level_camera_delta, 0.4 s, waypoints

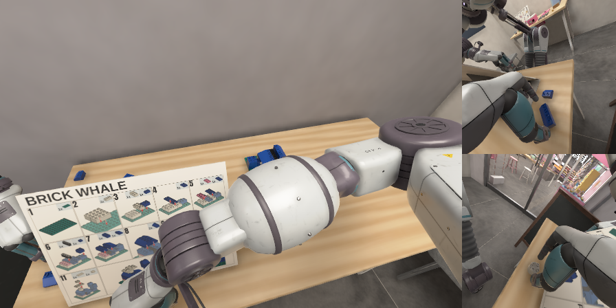R -169 538 48, 1 100 -1, -95 0 -30, 23, tips 21 28 153, 22 88 155, 9 54 93. L -498 535 183, -1 100 1, -77 -1 64, 47, tips 22 -12 153, 22 -104 155, 9 -54 93. Base. Head 11 46. Camera 595, 0 72 69, 100 0 0

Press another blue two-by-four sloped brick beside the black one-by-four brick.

R500500500500500500501t500500500i500500500m500500501 L501508497500500500501t500499500i500501500m500500500 B500500500 E499500
